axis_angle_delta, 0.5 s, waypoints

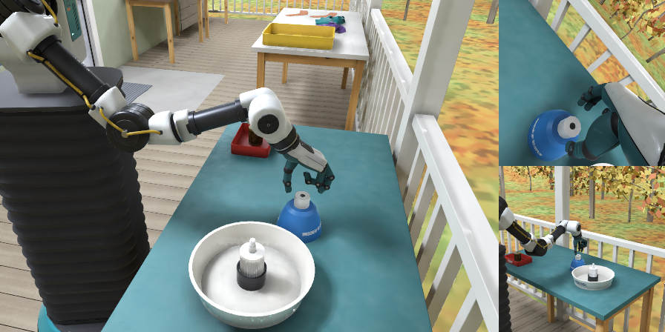R 629 -327 128, 0 0 -100, 100 1 0, 62, tips 15 8 124, 24 86 125, 6 85 125, -10 40 66, -22 39 60. Base. Camera 410 -1043 642, 10 84 -53, 99 -10 2

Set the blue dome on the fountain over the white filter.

position: -0.1 0.0 -3.3; rotation: -0.58 -0.29 -0.76 0.7; gripper: 4.5; thumb: 0.0 1.2 -0.1; index: -0.1 -0.9 -0.1; middle: 0.0 -0.9 -0.1; ring: 0.0 0.0 -0.2; little: 0.1 0.1 -0.1
base: 0.0 0.0 0.0
